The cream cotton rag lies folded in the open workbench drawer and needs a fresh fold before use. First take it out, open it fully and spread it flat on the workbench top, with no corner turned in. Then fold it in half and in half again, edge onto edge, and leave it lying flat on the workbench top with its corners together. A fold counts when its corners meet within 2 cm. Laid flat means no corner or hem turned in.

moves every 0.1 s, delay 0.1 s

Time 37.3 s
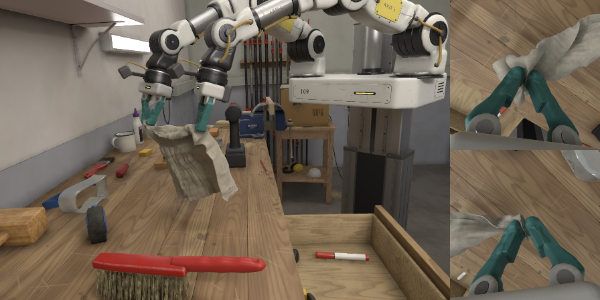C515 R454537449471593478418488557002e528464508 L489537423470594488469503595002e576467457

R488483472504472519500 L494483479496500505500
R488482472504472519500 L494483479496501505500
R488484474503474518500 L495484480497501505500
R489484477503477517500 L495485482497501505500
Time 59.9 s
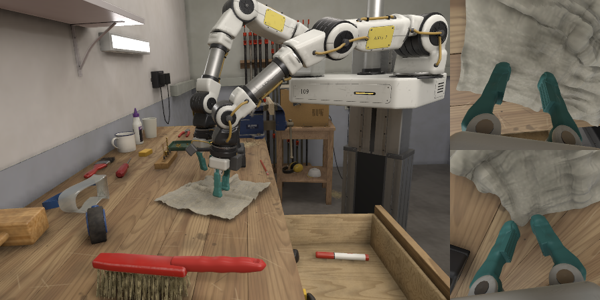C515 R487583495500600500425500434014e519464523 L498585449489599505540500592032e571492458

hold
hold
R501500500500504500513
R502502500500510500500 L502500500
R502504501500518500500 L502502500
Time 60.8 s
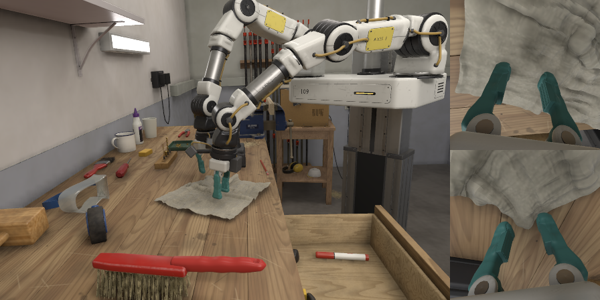C515 R488585496500600501408501462027e519465520 L498586449489599505540500592032e571494458

R502511501500521500500 L502508500
R502512500500512501500 L502510500
R502512498 L502510500
R502510497 L502509500
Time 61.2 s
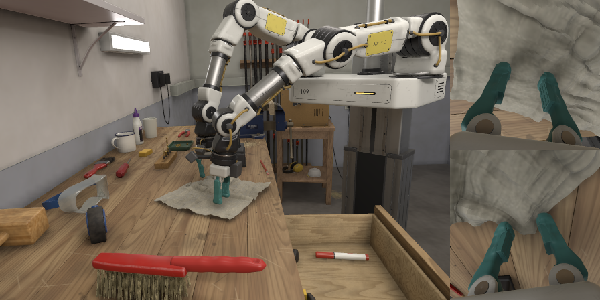C515 R488590496500600500400500491027e519469517 L498590449489599505539500592032e571498459

R502507497500500500473 L502506500
L502503500
hold
hold
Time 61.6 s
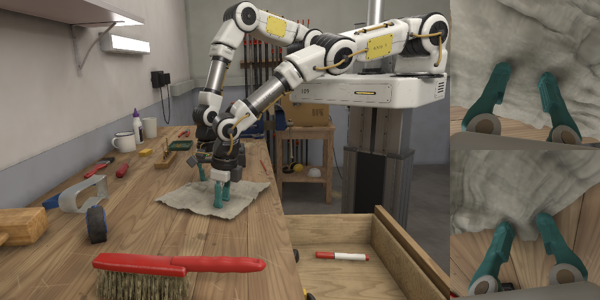C515 R488592495500600500400500492027e519471516 L498592449489599505539500592032e571501460

hold
hold
hold
R500500500
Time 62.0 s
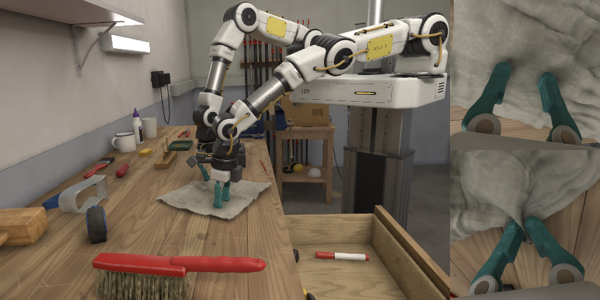C515 R489593495500600500400500492002e519472516 L498592449489599505539500592032e571501460

R500498500
R499495502
R499492505500499500500
R498491509500496500500
R498494512500492500500
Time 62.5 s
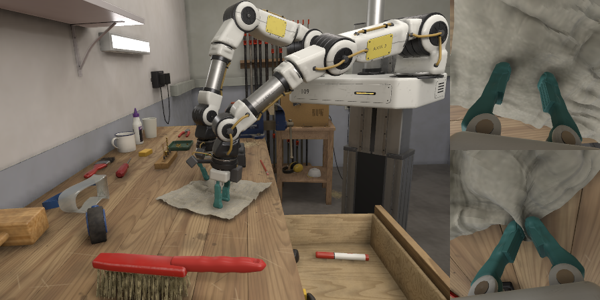C515 R488591496500600500400500492002e519470517 L498592449489599505539500592032e571501460

R497497513500491500500
R497498512500493500500
R498499510501496500500
R499499507
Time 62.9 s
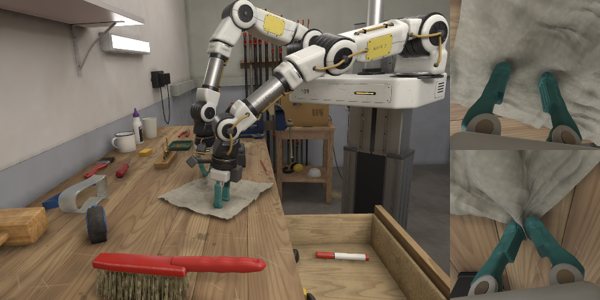C515 R486590501500600500402500481002e517469521 L498592449489599505540500592032e571501459

R500499504
hold
hold
hold
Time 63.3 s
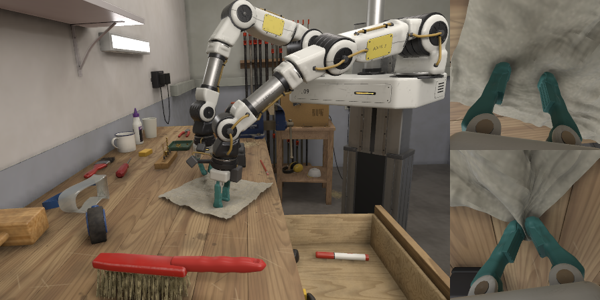C515 R486590503500600501402500480002e517469522 L498592449489599505540500592032e571501460

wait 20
R501503499499505500500
R501506498499509500500
R501507498499507501500
R501505498500502501527
hold
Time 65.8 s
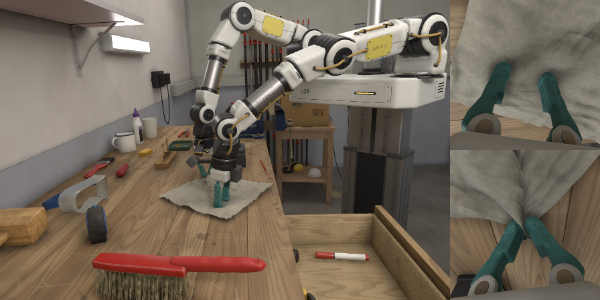C515 R486592502500600500401500488002e517471522 L498592449489599505540500592032e571501459

R501500499500500500500
hold
hold
hold
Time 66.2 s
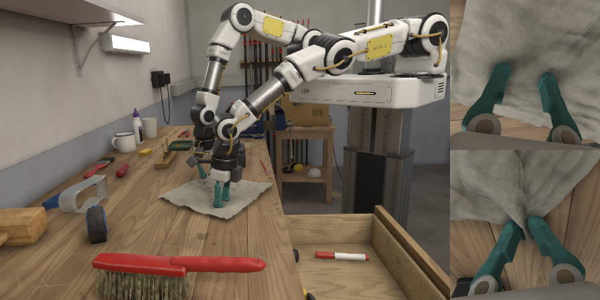C515 R486593502500600500401500488018e517471521 L498592449489599505540500592032e571501460

L502502500
R501499500 L502498500
R501495500 L502494500
R502489498 L501487500
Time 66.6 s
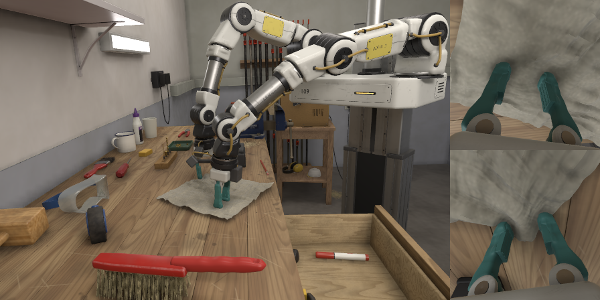C515 R486592502500600500401500488029e517471521 L498592449489599505540500592032e571501459

R502484496 L502480500
R503485495 L502479500
R502489495 L502482500
L502490500
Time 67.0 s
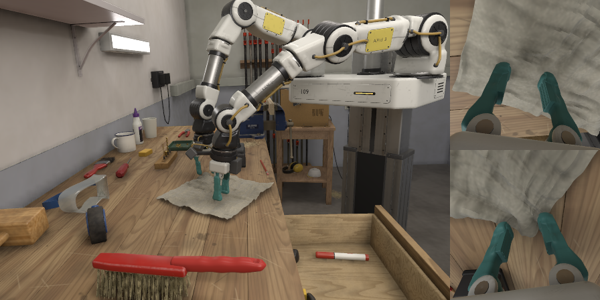C515 R486588500500600500401500488029e518467521 L498586449489599504539500592032e571493458

R501498498
L502499500
hold
hold
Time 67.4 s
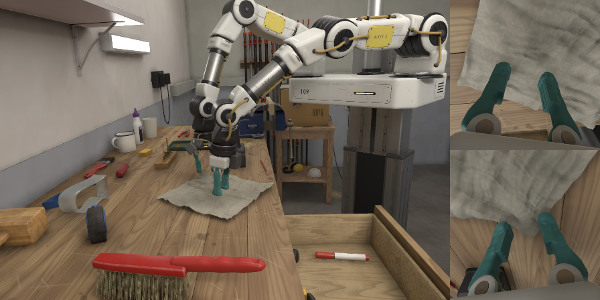C515 R486586499500600500401500488029e519466521 L498584449489599505539500592032e571491458

hold
R499498498500496500503 L504499501500501499500
R496497495500492500500 L507498502500502499500
R492495490500485500500 L512496503499504498500
R490493486500480500500 L515495503498505498500
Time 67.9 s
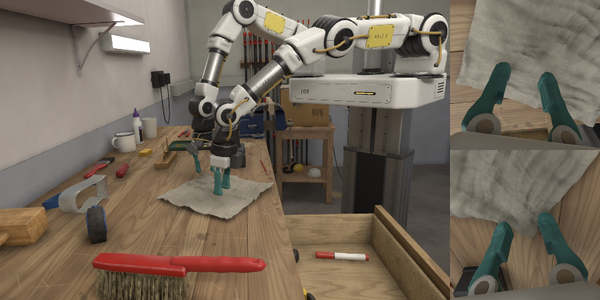C515 R485586499500600500401500483029e518466521 L499584450490599505541500591032e571490458

R488492484500476500500e498507498 L518495504498505497500
R486492484500474501500 L519495504498506497500
R486492483500473501500 L519495504498506497500
R486492483500474500500 L519495505498506496500
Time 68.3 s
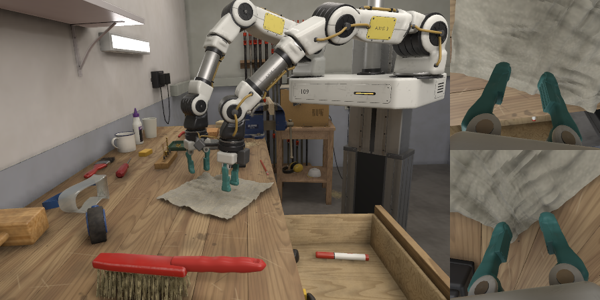C515 R480583492500600500412500452032e518469521 L505582452494600503547501588032e572483458

R487492484500475500500 L518495505499506496500
R488493485500477500500 L516495505499505497500
R491494488500482501500 L513496503499504498500
R494495492500488501500 L510497502499503498500
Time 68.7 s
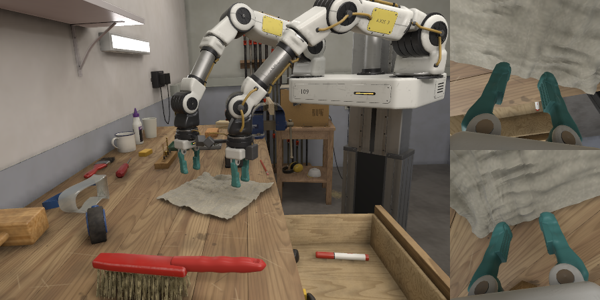C515 R474581485501600500435500424032e516472521 L512580454498600501554500584032e573477458

L506498501
R500498499500498500500
hold
hold
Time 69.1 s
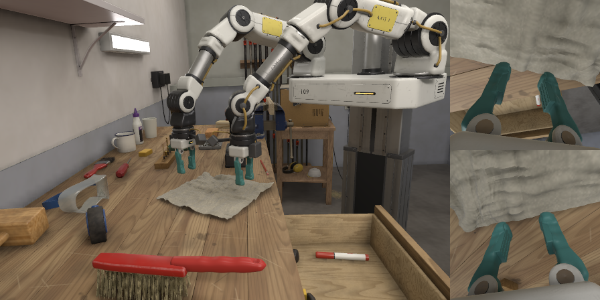C515 R472580483500600500444500417032e516474521 L514580454500600500557500582032e573475459

hold
R508500505500501500468 L502500500
R516500510500502500500
R527501519500503500500 L501501500
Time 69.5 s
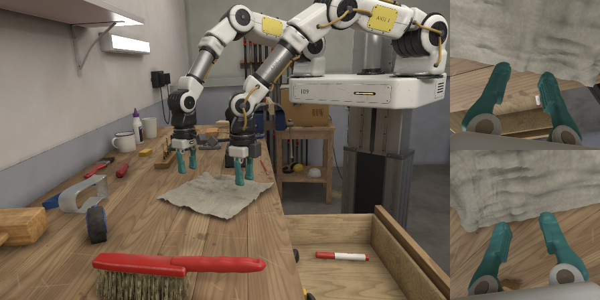C515 R474580484500600500443500418032e516473521 L514580454500600500557499582032e573475459

R536502526500503500500 L501502500
R542503530500504500500 L502504500499500501500
R542504530500504500500 L502505500
R532509522500503500500 L502507500
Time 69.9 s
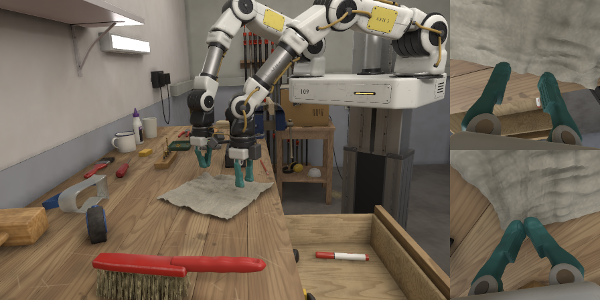C515 R487581496500600500439500421000e518464524 L514581454500600500557500582032e572476459

R520515513 L501510500
R506515501 L501512500
R497511494 L501511499
R493508490 L501510499
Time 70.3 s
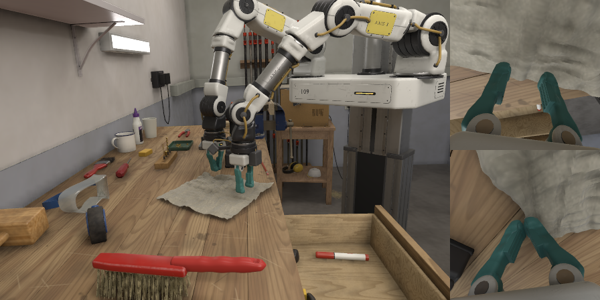C515 R493587500500600500438500422000e519464524 L514586455500600500557500582032e572479459

R493507489 L502509500
R493507490 L502509500
R494506492 L501508500
R496507493 L501508500
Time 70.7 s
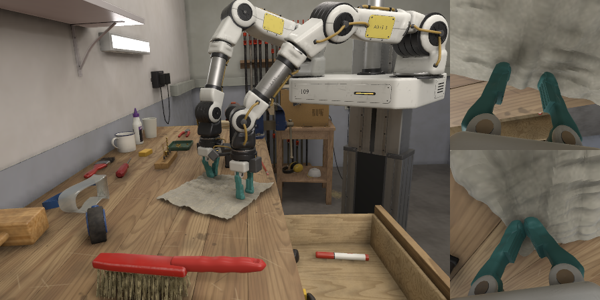C515 R490590496500600500438500422000e517469522 L514590454500600499557501582032e571483459

R497507495 L501507500
R501505501 L502505500
R505501507 L502502500
R507500511 L502502500
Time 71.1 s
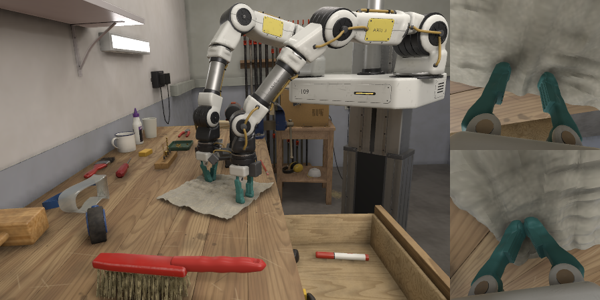C515 R489593495500600500438500422000e516472521 L514592454500600500557500582032e571486460

R507499512500500500526
R508499512
R507498511 L502500500
R505489508 L502493500
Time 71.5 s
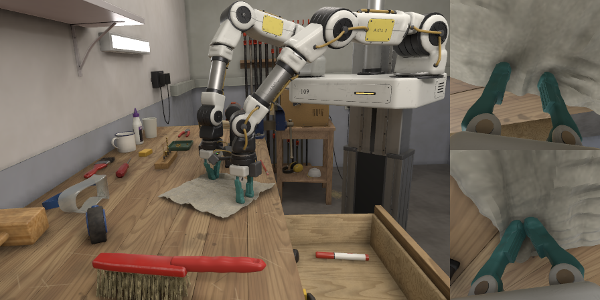C515 R492593500500600500438500422000e516470522 L514592454500600500557500582032e571486459

R503480504 L502486500
R502476500 L502481500
R502480499 L502483500
R501487500 L501489500
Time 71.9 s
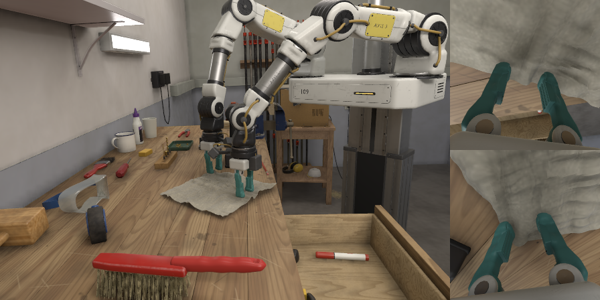C515 R492586501500600500438500422026e518464525 L514587455500600499557501582032e571482459

R501495500
hold
hold
L502499500
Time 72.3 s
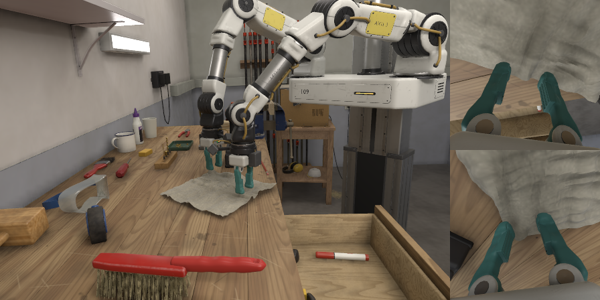C515 R492584501500600500438500422026e519462526 L514586455500600500557501582032e572480459

R505499499500501500474 L505499503500498500500
R511500496 L509500509500494500500
R519501493500502501500 L515501518501488500500
R527501489500503501500 L522502527501483500500
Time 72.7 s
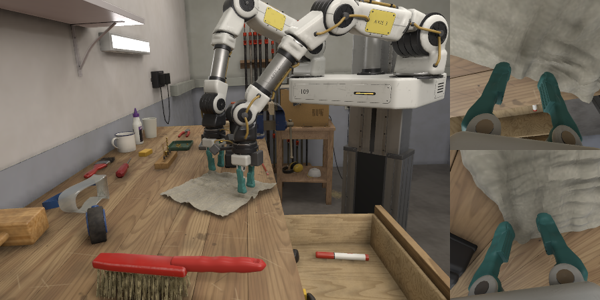C515 R495584500500600500437500422026e519462525 L516586457500600500552500586032e572479460

R528503489500503500500 L523503528500483500500
R522507492500502500500 L518506521500487500500
R513511497500501500500 L511509512500492500500
R504514500 L505512505
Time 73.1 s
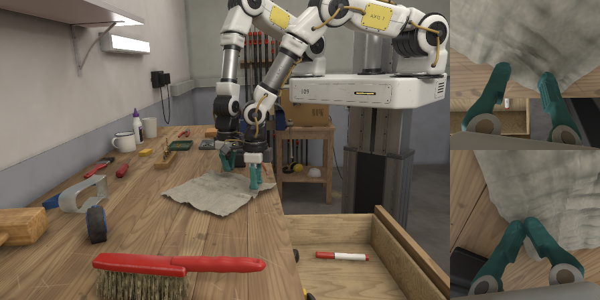C515 R504587497500600500434500425000e523461518 L523588467500600500533500594032e571474466

R498513503 L502512501
R494510507 L501509500
R492506511 L501504500
R489502512
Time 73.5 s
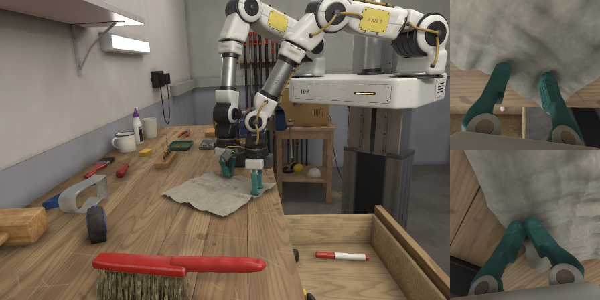C515 R503592499500600500434500425000e521465517 L523592468500600500531500595032e570477468

R488500513
R487499512
R487499511
R488499510
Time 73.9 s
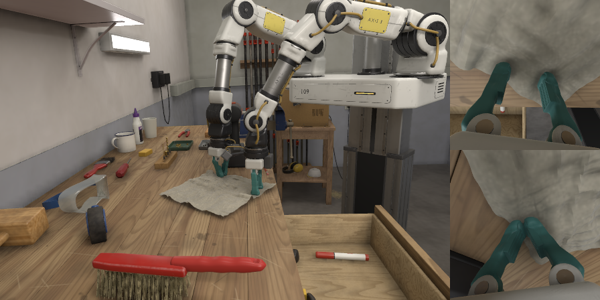C515 R497593504500600500434500425000e518467522 L523592468500600500531500595032e570477468

R488499509
R487499509
R487498509
R488497509 L502499500
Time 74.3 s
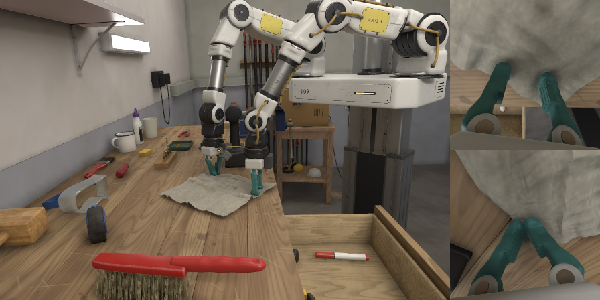C515 R491593507500600500434500425000e516468527 L523592468500600500531500595032e570477468

R491490507 L501492500
R494479503 L501481499501501500500
R493473493500500500532 L498474495501505500500
R487476481 L492475488500512500500
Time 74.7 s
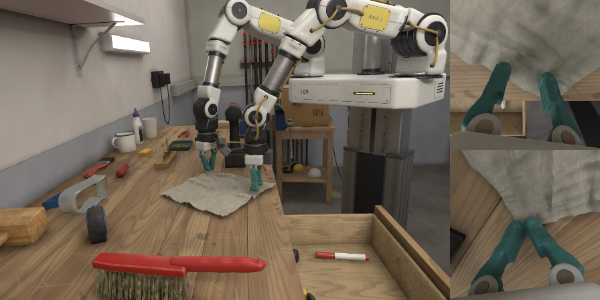C515 R487587509500600500434500425000e515466531 L523588467500600500532500595032e571474467

R481483469 L486482481500519500500
R477488461 L482487477500523500500
R478491463 L483491478500521500500
R484494473 L488494484500516500500
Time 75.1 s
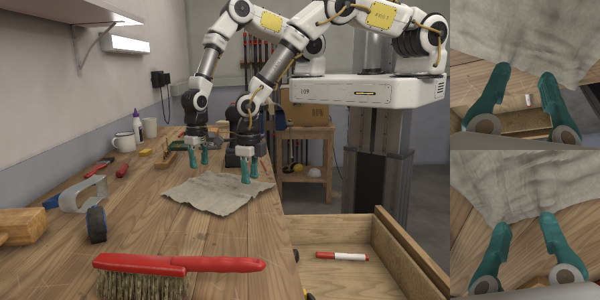C515 R479581496500600500434500425032e516466528 L517581460500600501556500583032e573473462

R492496484 L494495491500510501500
hold
R501498499
hold
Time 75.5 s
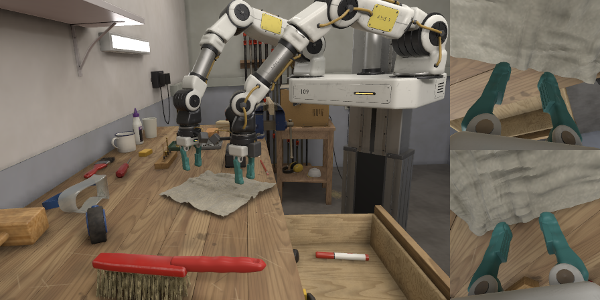C515 R476580490500600500434500425032e516469525 L514580456500600501566500575032e573474459

hold
R496500495498500504500 L496501494499500504500
R490501489496500507500 L491501487497500508500
R485502483494500511500 L486502480496500513500
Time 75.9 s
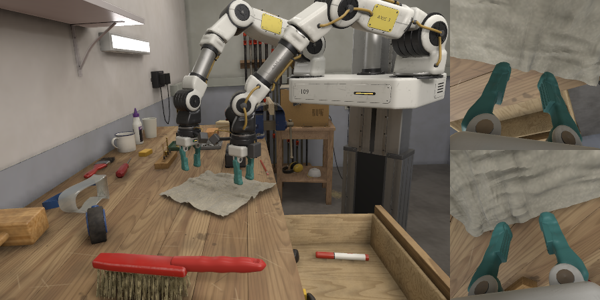C515 R474580489497600498434497425032e516469525 L513580455496600499566503575032e573475458

R481502479493500513500 L482502476495500516500
R479502477492500514500 L480503475495500518500
R478502477491500515500 L480503474494500519500
R478502477491500515500 L480502474494500519500
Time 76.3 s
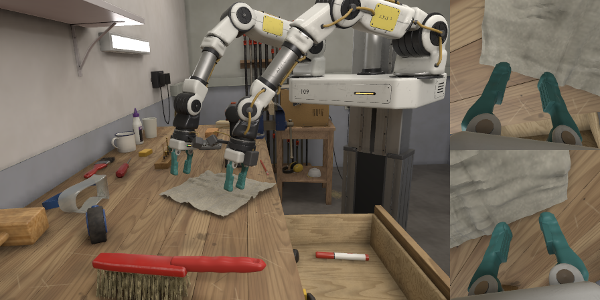C515 R466581480480597488436478426032e516472521 L506582445475596492563523574032e574475457

R478503477492500515500 L480502474495500519500
R479506477492500514500 L480506475495500517500
R481510478493500512500 L482511476496500514500
R485513484 L486514482497500509500
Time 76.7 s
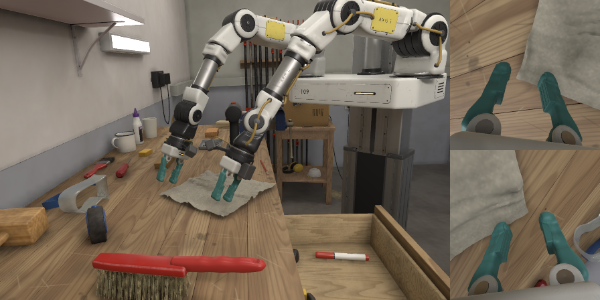C515 R457584470463590476442457430032e518477515 L497584434453587484556543571032e573479456

R491514490 L492514489
R496512496 L497511496
R500508499500500501500 L500508499
R502503500
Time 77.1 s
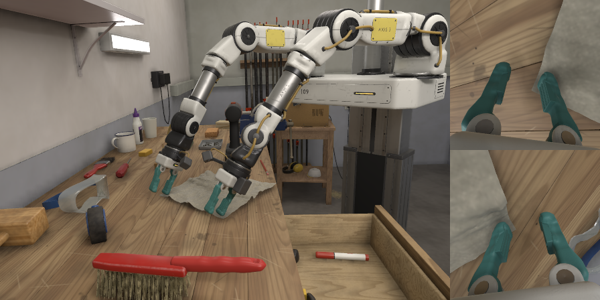C515 R454590466460588474444454431032e518486512 L494589429449584482553547570032e572488455

hold
hold
R499502498 L499505498
R496503495499500500500 L497506496501499500500
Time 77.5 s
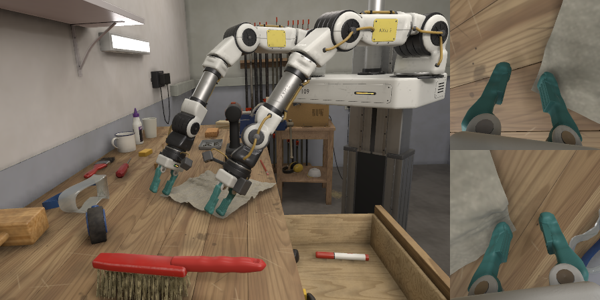C515 R454590466459588474444454431032e518487512 L494589429448584482553547570031e572489455

R493503492 L494506492
R490503489 L492506488
R489503488 L490506486
R489503488 L490506486
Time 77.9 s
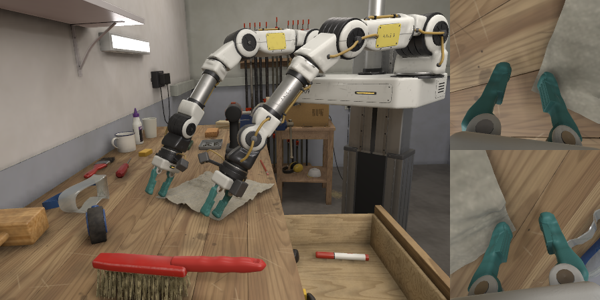C515 R451590463459587474444453432032e517491512 L491589426448584483552547571031e573493452

R489503488 L491506486
R489503488 L491506487
R490503488 L491506488
R492503491 L493506490
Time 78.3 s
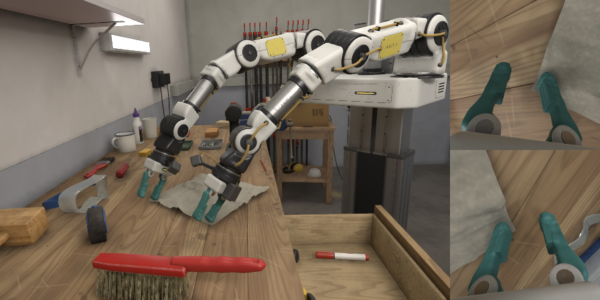C515 R447590458459587474444453432032e518499512 L487589421449584483552546571031e575500449

R495503495 L497506493
hold
hold
hold
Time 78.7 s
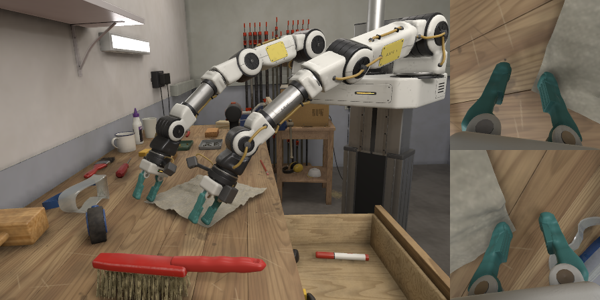C515 R445590456459587474444453432032e520506511 L486589419448584483552546572031e576506449

R501495500 L501498500
R503488503500501499528 L503491502500501499500
R508481515498503496500 L511484511501501493500
R517480530497505492500 L522479524503500486500
R524484544496508488500 L532482537505500479500
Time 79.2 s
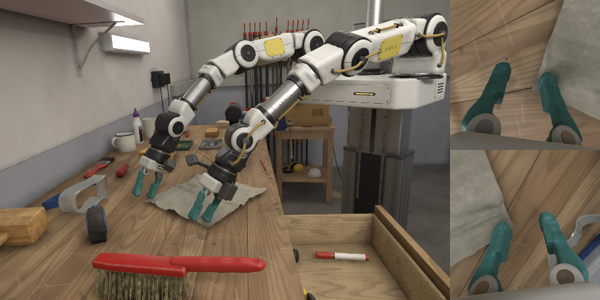C515 R445587457461588474442454433032e517496513 L487587420452586484555544572032e575499448

R527491551495509484500 L536490544507500475500
R527496552494510483500 L536495543507500474500
R526498551494510483500 L533496539507501475500
R527499550495510483500 L526497530505501481500
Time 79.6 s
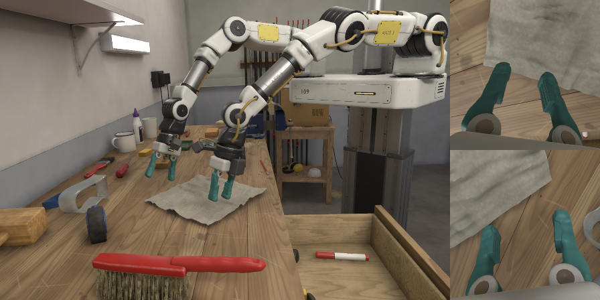C515 R454582477475593472426463444060e512480528 L499582436480598493564518575032e573487452

R529500550494510482500e498492546 L519498521504500487500
R532505548494510482500e500498545 L511498511502500493500
R534512545494510482500
R534517539495509483500
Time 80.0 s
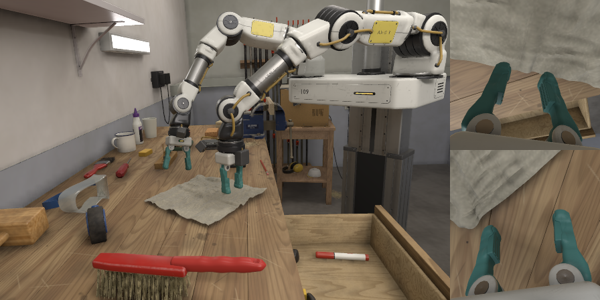C515 R464583498493594468412479458060e510475547 L506581445499600499566501575032e572487455

R532519534495509485500
R525515525496507488500 L502499500
R518510517497504492500
R510505508499502496500
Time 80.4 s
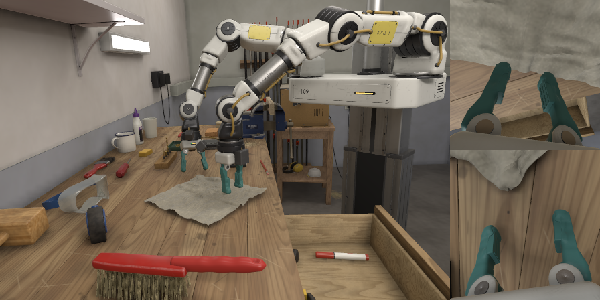C515 R476590513509592462405497470060e511480561 L506581446500600499567501575032e572487455

hold
R502499500
hold
hold
